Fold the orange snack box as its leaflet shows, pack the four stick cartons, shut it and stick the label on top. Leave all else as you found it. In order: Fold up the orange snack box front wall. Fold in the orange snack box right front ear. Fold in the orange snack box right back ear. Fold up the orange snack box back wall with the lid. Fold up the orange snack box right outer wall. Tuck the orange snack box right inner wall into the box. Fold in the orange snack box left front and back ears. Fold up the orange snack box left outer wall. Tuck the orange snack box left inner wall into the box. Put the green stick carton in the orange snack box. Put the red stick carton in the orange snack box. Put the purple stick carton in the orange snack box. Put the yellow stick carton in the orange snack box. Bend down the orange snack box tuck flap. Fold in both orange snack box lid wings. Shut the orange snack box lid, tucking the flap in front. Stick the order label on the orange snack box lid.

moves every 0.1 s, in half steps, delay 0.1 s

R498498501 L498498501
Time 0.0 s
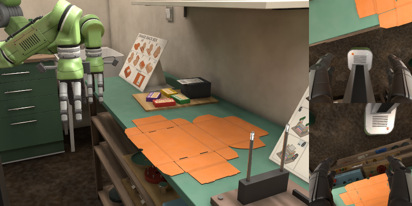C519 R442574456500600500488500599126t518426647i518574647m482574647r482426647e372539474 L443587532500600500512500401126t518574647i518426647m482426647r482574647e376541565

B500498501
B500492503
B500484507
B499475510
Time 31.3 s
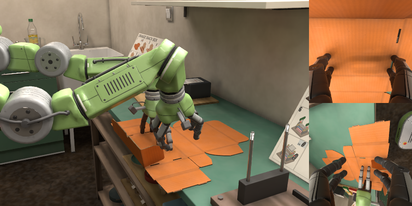C519 R520589438516587547404525486068t519458647i518542647m482542646r482457647e437555394 L499614488501600500461501592126t518579644i518422644m482423645r482577644e422544483

R547506516543564535500e527498492 L465476485503498497500r500500501e456512490
R539506522539568542500 L448480478506498489500t501500500i500499500m500499499r500501500
R533508524539570546500 L432492472507500486500i500499500
R531508525539570546500 L433496474508500483500t500501500
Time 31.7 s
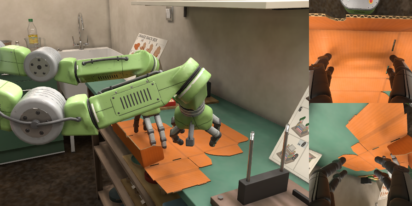C519 R530590442519576562406495534069t519457647i518542647m482542646r482457647e442554392 L491611484507600503459500591126t519578644i518422645m482423645r482578644e408548480

R534510526537570547500 L451508481508500479500
R537512527537570547500 L473520490510500473500
R538512529537570547500 L488528497513500470500
R534518526536566545500 L493528499514500469500
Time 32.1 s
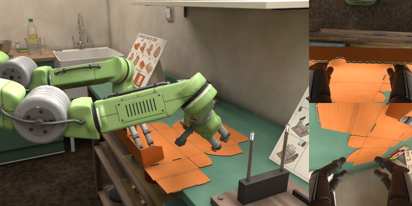C519 R537592447527566570440455566069t519457647i518542647m482542646r482457647e444554393 L485614481525596511459500591126t518579644i518421645m482422644r482578644e392555478

R523534522526548532500 L493520499510500480500t500499500
R513554518515530519500 Li500501500
R501560522508514507500
R495552527
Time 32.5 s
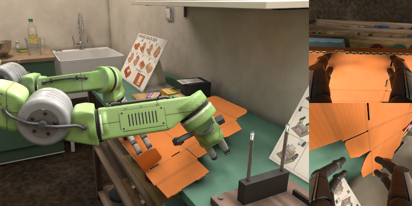C519 R541601451534562571466438570069t519457647i518542647m482542646r482457647e444556394 L484616481534593515459500591126t518578644i518421644m482422644r482578644e386558477

R486530537 Li500502500
R479510540 L498502501
R483500530
Li500502501m500500501
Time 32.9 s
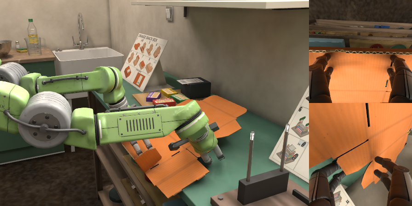C519 R539605458534561571465438570069t519457647i518542647m482542646r482457647e442558396 L484616481534593515459500591126t518579644i518421643m482422644r482578644e386558477

hold
Lt500499501
Li500503502
hold
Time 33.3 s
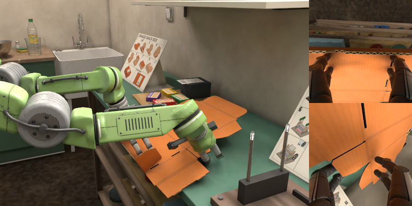C519 R539605459534561571466438570069t519457647i518542647m482542646r482457647e442558396 L484616481534593515459500591126t518578644i518421644m482422645r482578644e386558477

R496498500
Lm500501499
Lt500499500
R498498501
